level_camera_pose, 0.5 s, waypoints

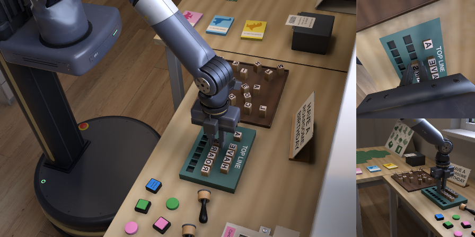R 18 825 704, 0 100 0, 92 0 -39, 17. Base. Camera 869, -7 72 69, 99 10 0
R505706426500600500592500461017 B500500500

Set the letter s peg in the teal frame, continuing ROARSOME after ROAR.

R504708426500600500592500461028
